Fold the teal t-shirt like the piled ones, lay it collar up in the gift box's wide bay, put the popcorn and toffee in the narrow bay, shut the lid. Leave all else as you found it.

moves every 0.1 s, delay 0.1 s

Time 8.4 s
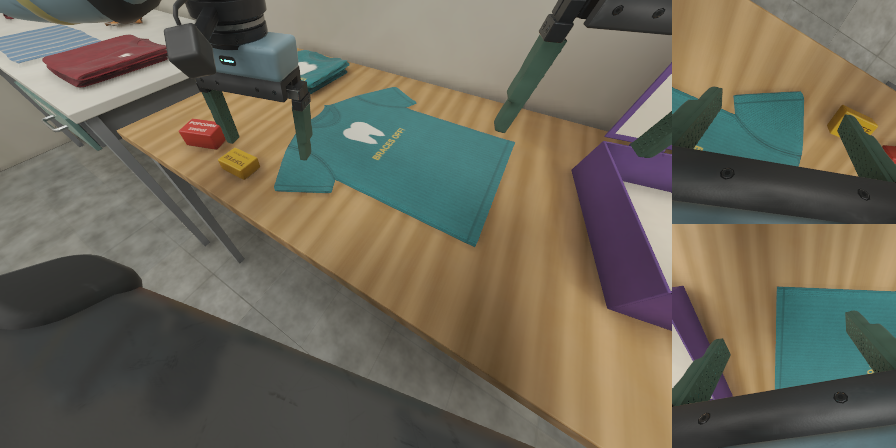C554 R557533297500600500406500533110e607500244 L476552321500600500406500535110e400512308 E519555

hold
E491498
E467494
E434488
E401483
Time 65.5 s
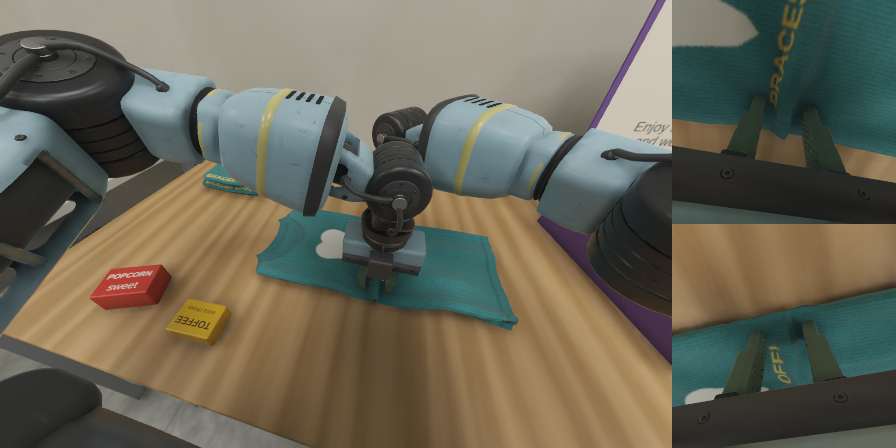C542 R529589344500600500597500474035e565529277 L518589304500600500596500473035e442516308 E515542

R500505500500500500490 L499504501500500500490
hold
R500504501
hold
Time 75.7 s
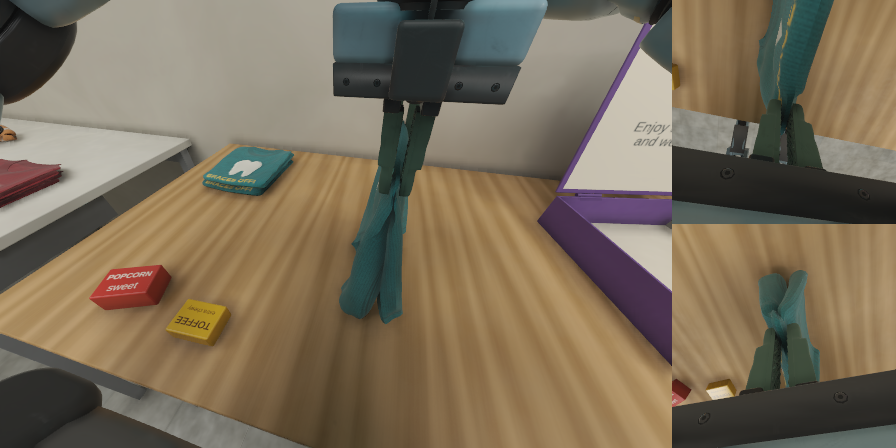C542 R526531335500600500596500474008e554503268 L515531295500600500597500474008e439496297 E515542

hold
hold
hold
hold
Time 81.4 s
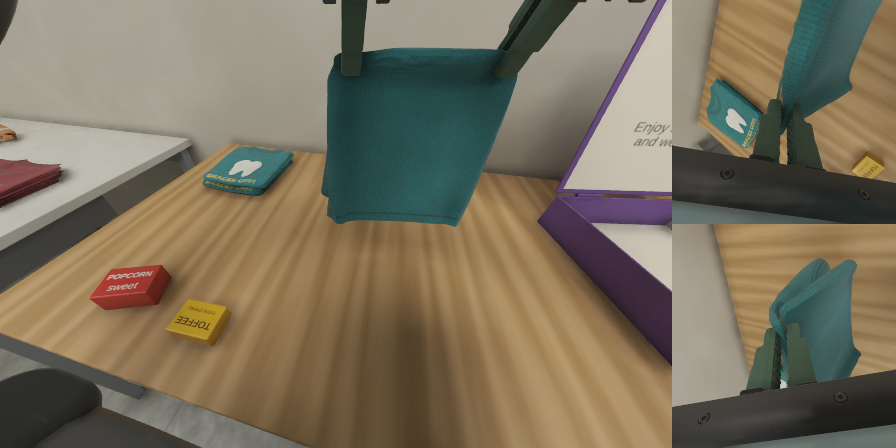C542 R547510323503587549495549413008e596497251 L506510325503587550495550414008e433494296 E515542

R500500500
hold
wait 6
B500499500
B500497500
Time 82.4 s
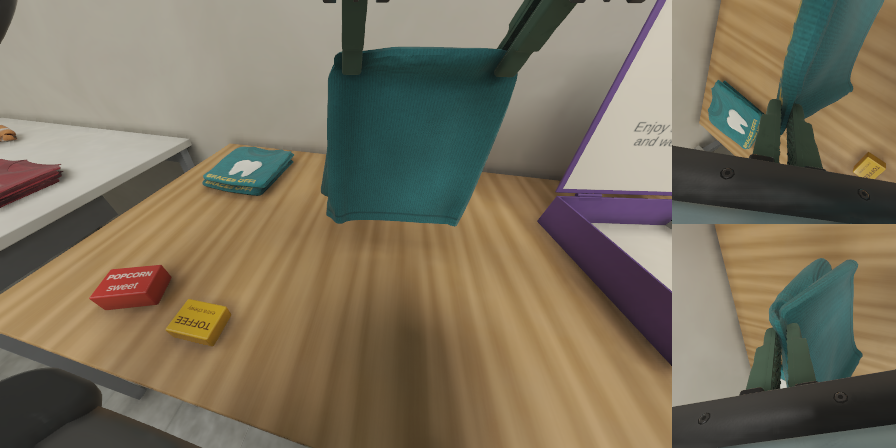C542 R547510323503587550494550414008e597496250 L506510325503587550495550414008e433494296 E515542

B500495500
B501492500
B501489500
B501487501
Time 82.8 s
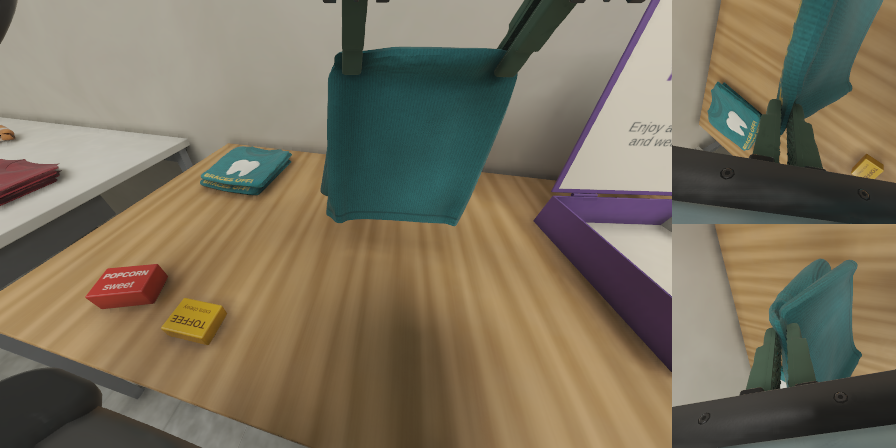C542 R547510323503587550494550413008e597496250 L506510325503587550495550414008e433494296 E515542

B502485501
B502482501
B502480500
B502478500
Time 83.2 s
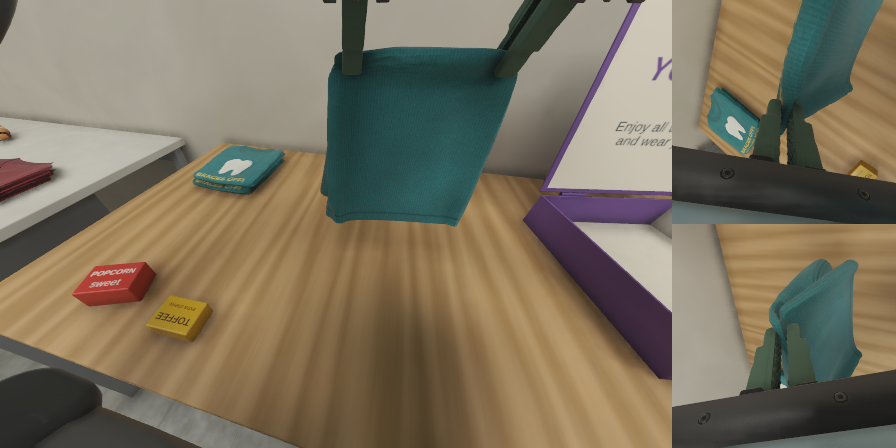C542 R547510323503587550494550413008e597496250 L506510325503587550495550414008e433494296 E515542

B502476501
B502474501
B503472501
B503470501
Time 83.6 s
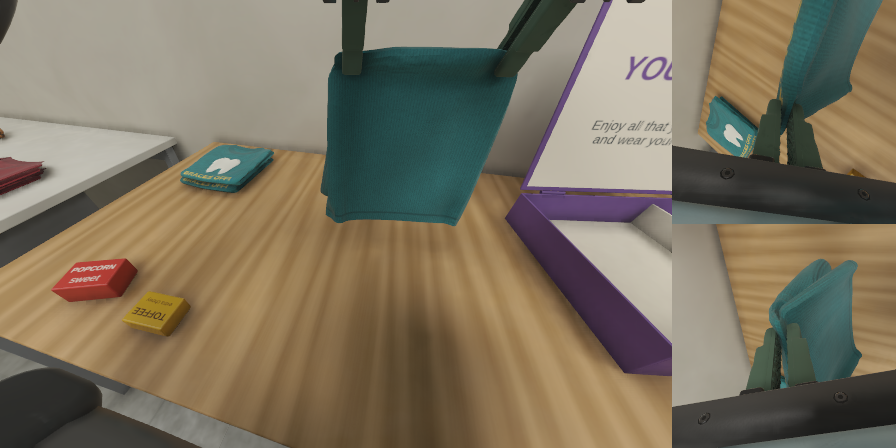C542 R547510323503587550494550414008e597497251 L506510325503587550495550414008e433494296 E515542

B503468501
B503466501
B503465501
B504464501
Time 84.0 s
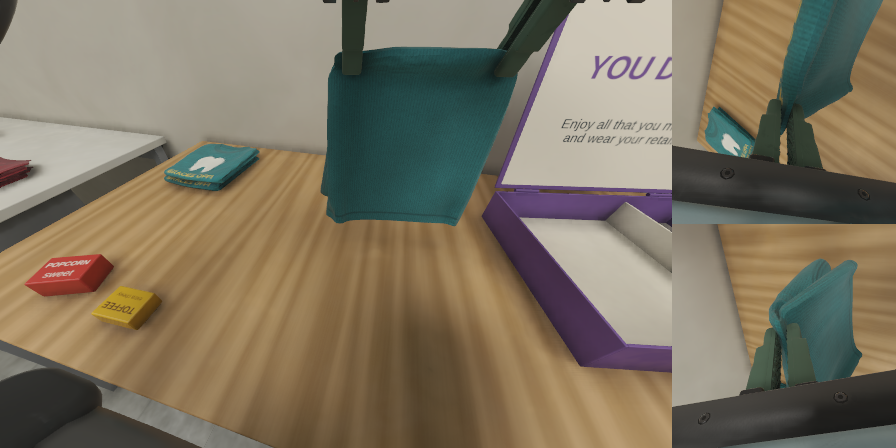C542 R547510323503587550494550414008e596497251 L506510325503587550495550414008e433494296 E515542

B504464501
B504463501
B503462501
B503461501
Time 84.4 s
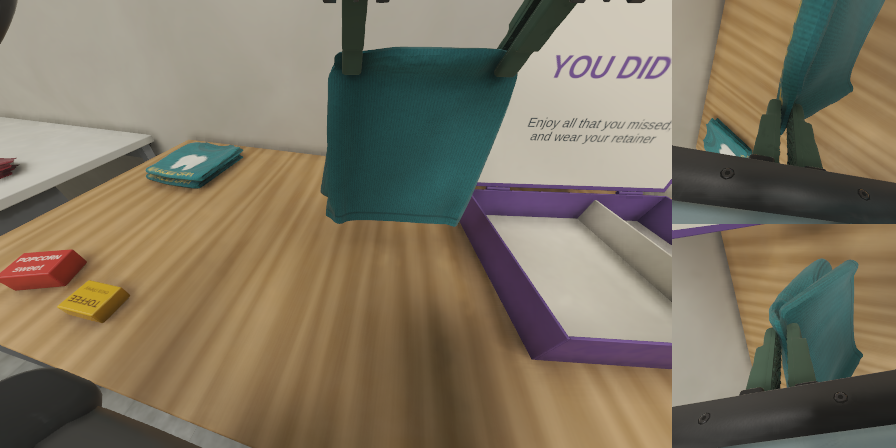C542 R547510323503587550494550413008e596496250 L506510325503587550495550414008e433494296 E515542

B504460501
B504460501
B504461501
B504460501
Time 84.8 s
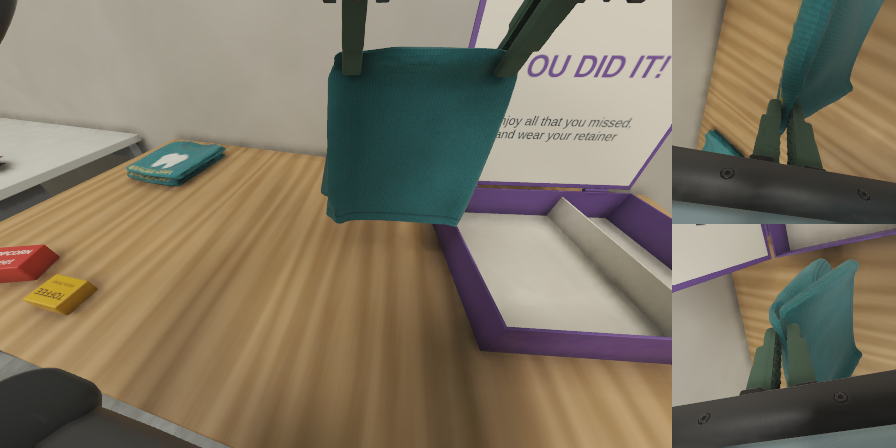C542 R547510323503587550494550413008e596496250 L506510325503587550495550414008e433494296 E515542

B504461501
B504461501
B504462501
B503462501
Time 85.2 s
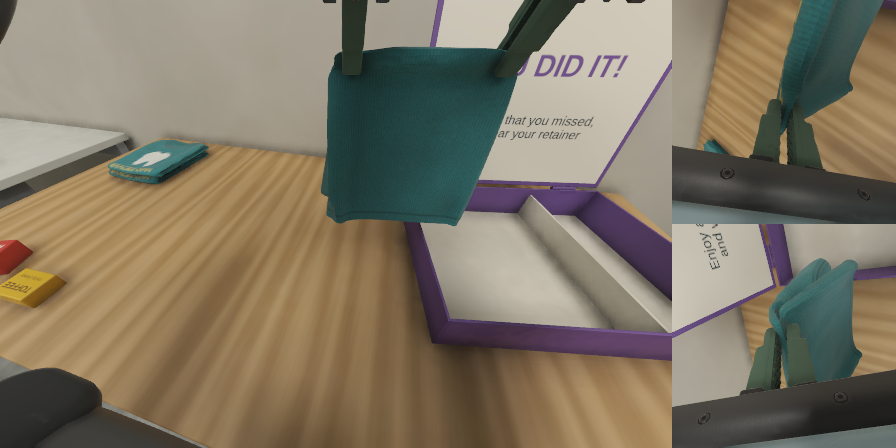C542 R547510323503587550494550414008e596496250 L506510325503587550495550414008e433494296 E515542

B503463501
B503464501
B503466501
B503467501
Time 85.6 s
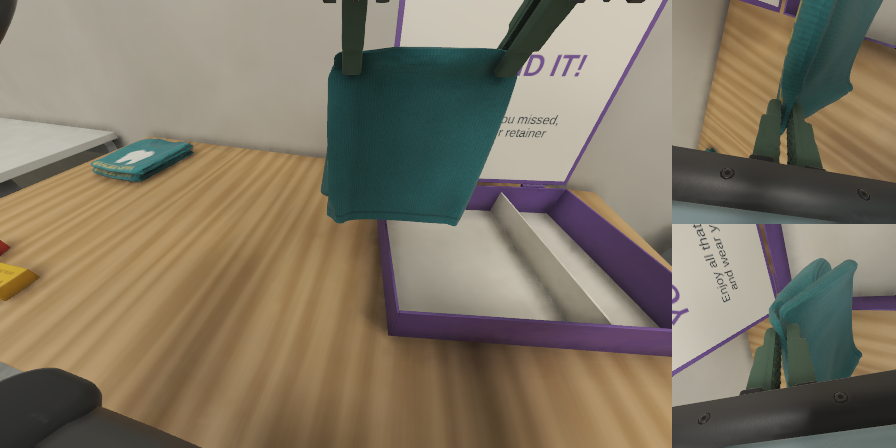C542 R547510323503587550494550414008e596496251 L506510325503587550495550414008e433494296 E515542

B504469501
B503470501
B503472501
B503474501
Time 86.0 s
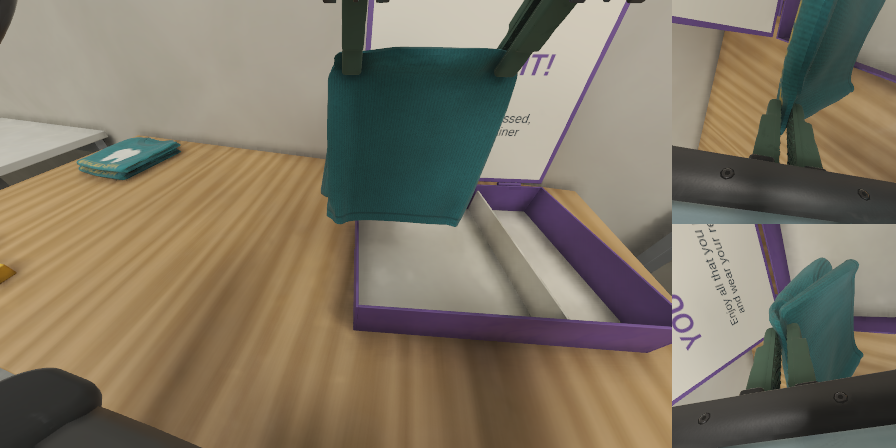C542 R547510323503587550494550413008e596497250 L506510325503587550495550414008e433494296 E515542

B502476501
B502477501
B502480500
B502482500
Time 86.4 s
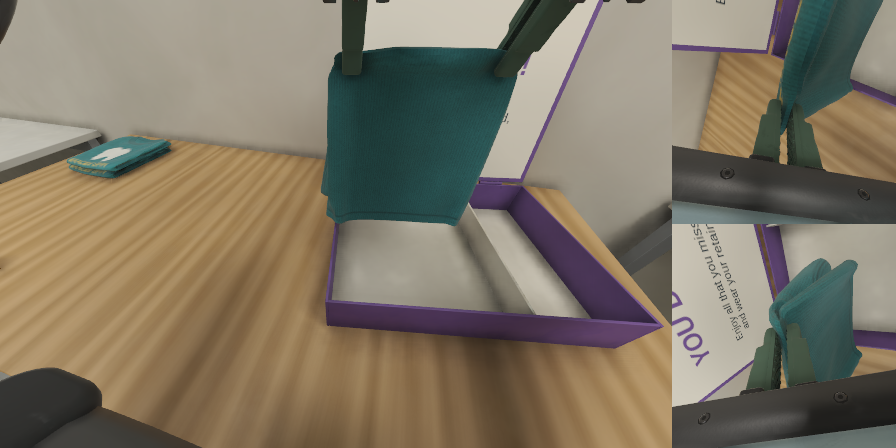C542 R547510323503587550494550414008e596497251 L506509325503587550495550414008e433494296 E515542

B501485500
B501488501
B501490501
B501492500
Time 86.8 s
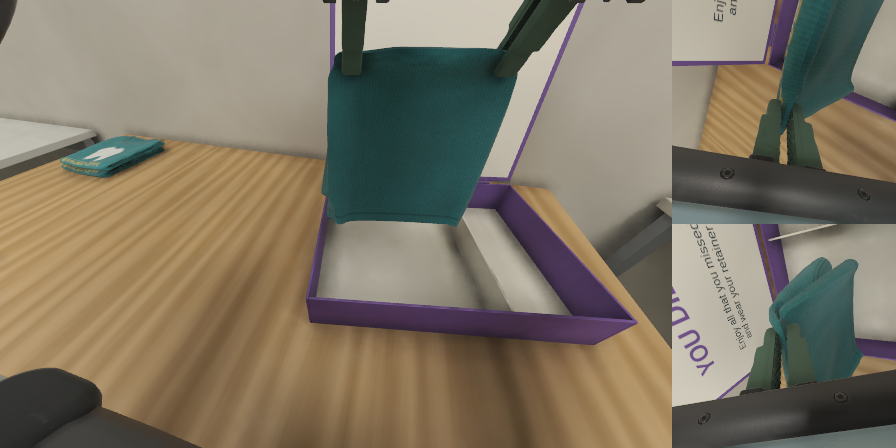C542 R547510323503587550494550414008e596497251 L506510325503587550495550414008e433494296 E515542

B500495500
B500497500
hold
hold
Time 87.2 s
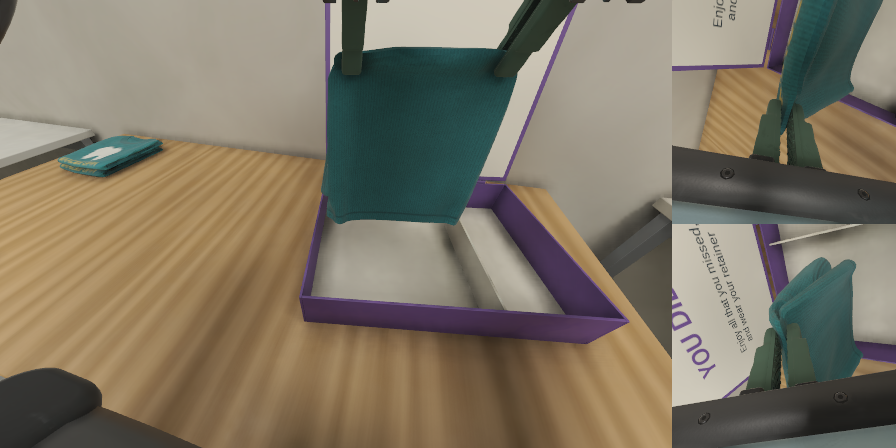C542 R547510323503587550494550414008e596497251 L506510325503587550495550414008e433494296 E515542

hold
hold
hold
hold
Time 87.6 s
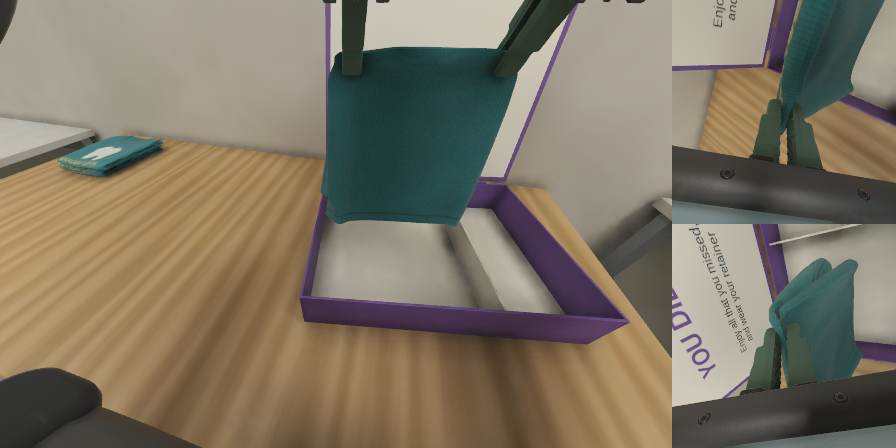C542 R547510323503587550494550414008e596497251 L506510325503587550495550414008e433494296 E515542

hold
R500500501 L500500501
R500501503 L501501503
R501502506501500500500 L502502507501500500500
R502503509502500500500 L502503510501501500500
R503504513502501500500 L502504513502501500500
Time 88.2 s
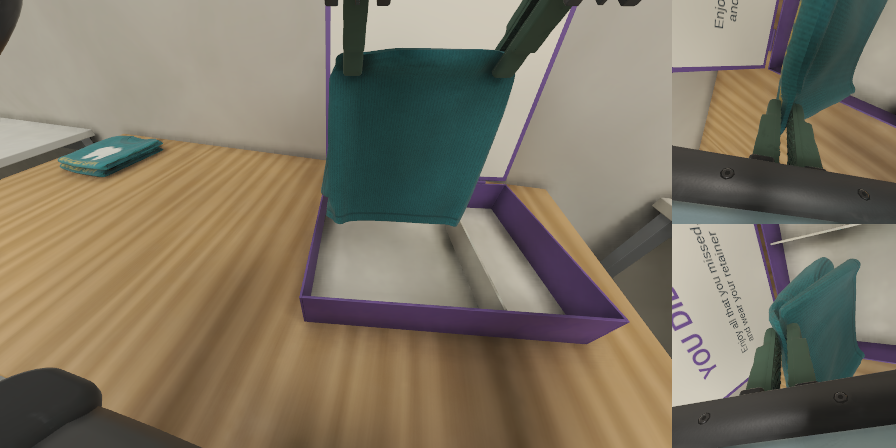C542 R547510325503586551494551414008e596497251 L507510328503586551495551414008e434495297 E515542

R503505515502501500500 L502504516502501500500
R502505517502501500500 L503505518502501500500
R502506517502501500500 L503507519502501500500
R503506517502501499500 L503507519502501500500
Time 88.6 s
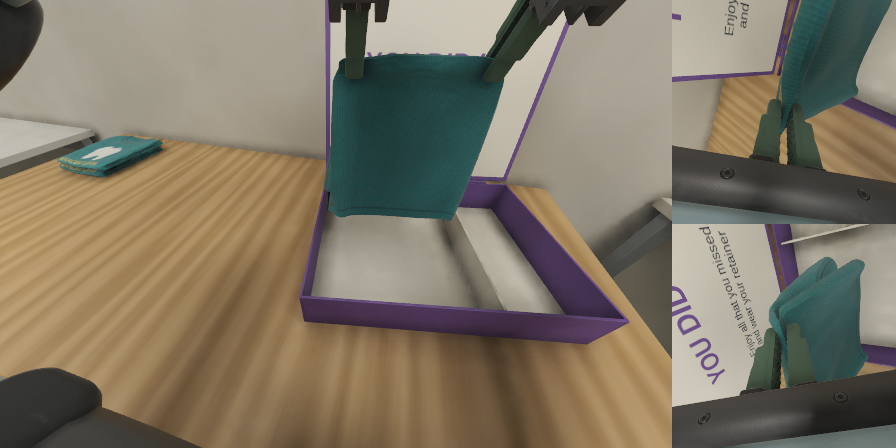C542 R548512331504585553493553415008e595499254 L508512335504585553493553415008e434497298 E515542

R503507517502501499500 L503507518502501500500
R503507516502501500500 L503507517503501500500
R503507516503500500500 L502508517
R502507516 L502508517502500499500
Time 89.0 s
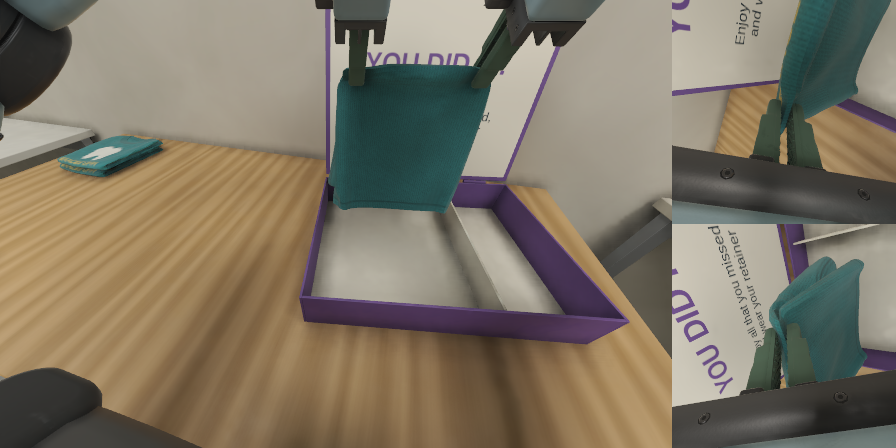C542 R550515339505583555492555417008e593501256 L509516343505583555492556417008e436500300 E515542

R502508516502500500500 L502507517502500499500
R502508517 L501508517502500500500
R501509516502501500500 L501509515
R501509516502501500500 L501509515502500500500
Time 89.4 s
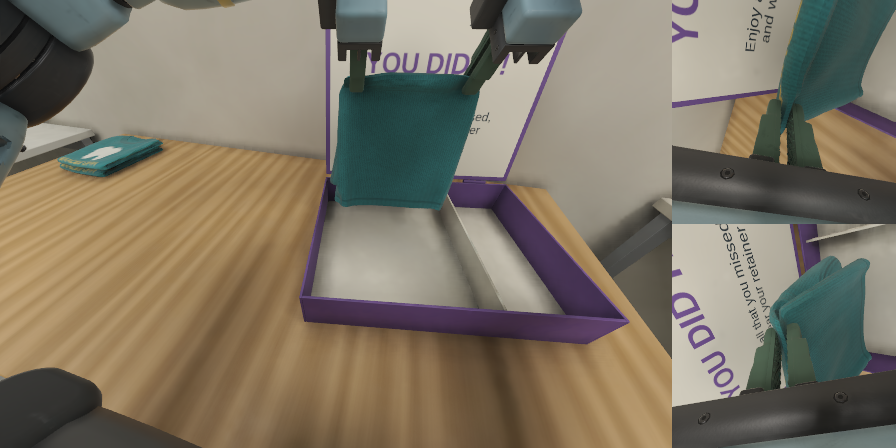C542 R551519346505582557492557418008e591504259 L510519350505582557492557419008e437502302 E515542

R502509515502500500500 L502509515
R502510515 L502510515502500500500
R501511515501500500500 L502511515
R501510515502500500500 L501511515501500500500
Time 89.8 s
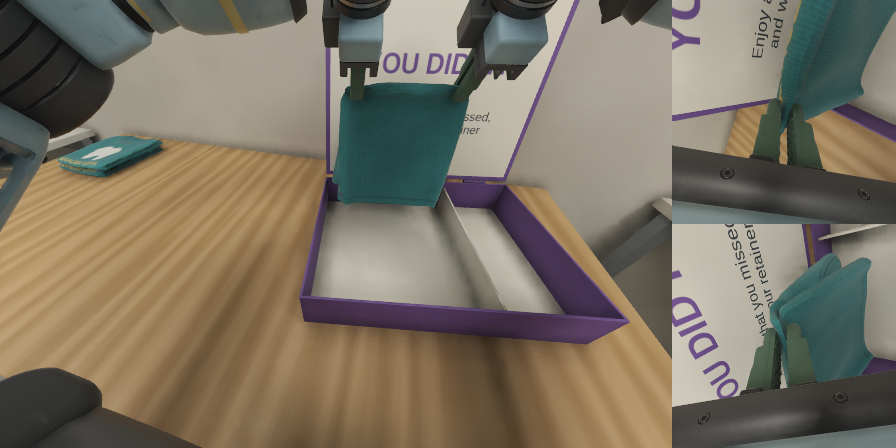C542 R552524353506581559492559420008e589507262 L511523357505580559492559420008e438505303 E515542

R501510514 L500512514502500500500
R501511513502500500500 L501511513
R501511512 L501510512
R501509510 L501509510501500500500
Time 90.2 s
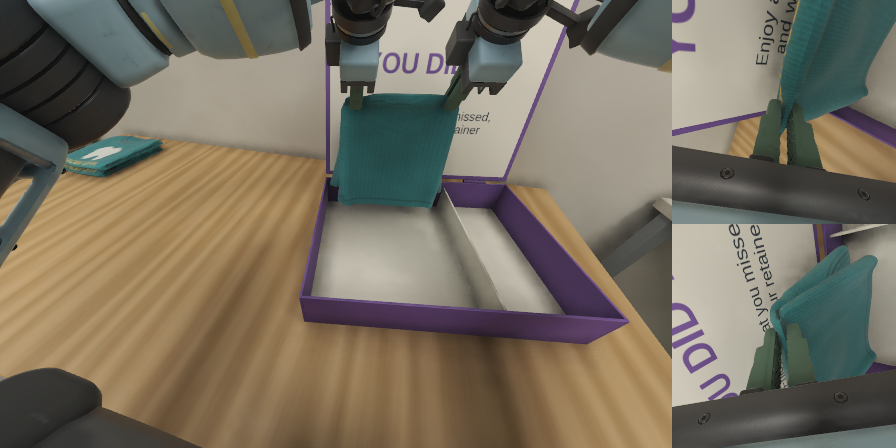C542 R552528359506579561492561421008e587510264 L512528363505579561493561421008e439508305 E515542

R500507508 L500507508
R500504505501500500500 L499505505
R500502503 L500503503
R500501501
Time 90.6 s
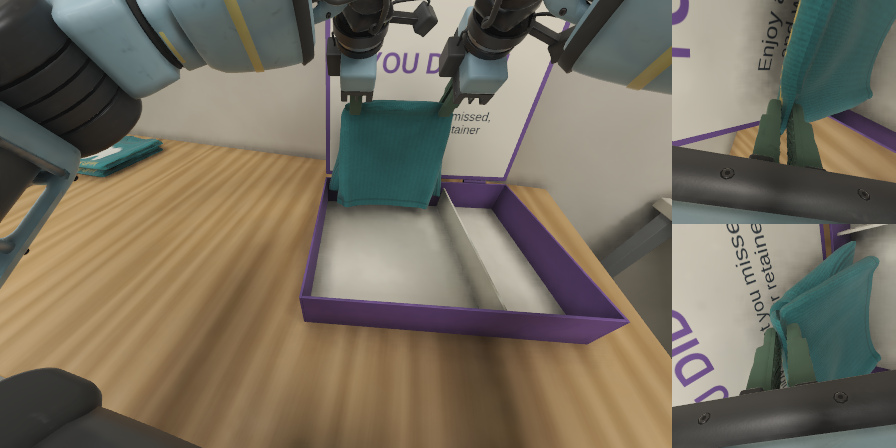C542 R552531362506579561492562422008e586511265 L512531366506579561493561421008e439510305 E515542

hold
R500500500
hold
hold
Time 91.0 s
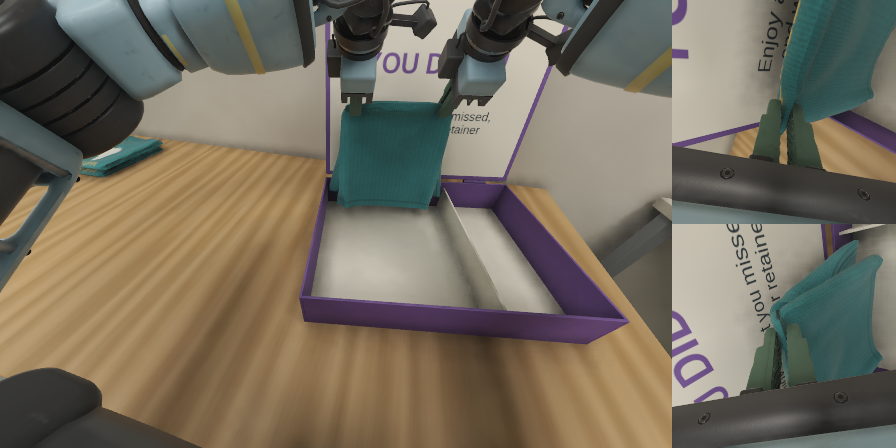C542 R552531362506579561492562422008e586512266 L512531366506579561493561421008e439510305 E515542

hold
R500502500 L499502500
R500504499 L499504499
R500508498499500500500 L499508499
R500511498 L500511498
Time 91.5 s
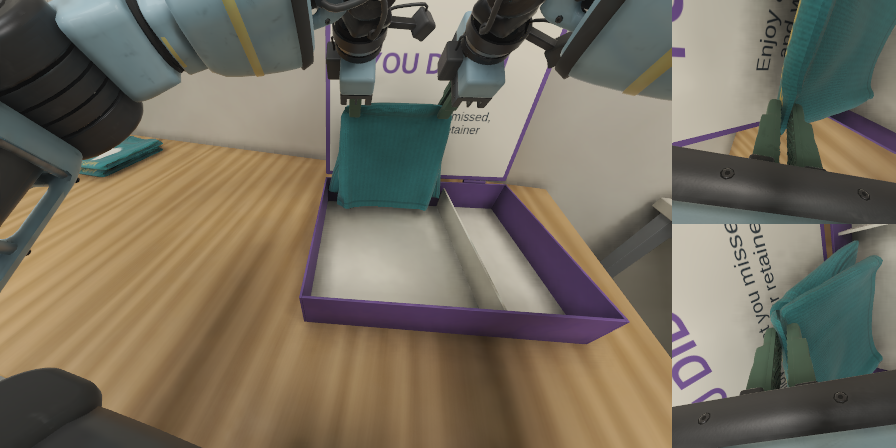C542 R552533362506579561493562422008e587512266 L512533366506579561493561421008e438511306 E515542

R500514496499500500500 L500514496
R500514493499500500500 L499514493499500500500
R500512489499500500500 L499512489498500500500
R499510484498500500500 L499510484498500500500
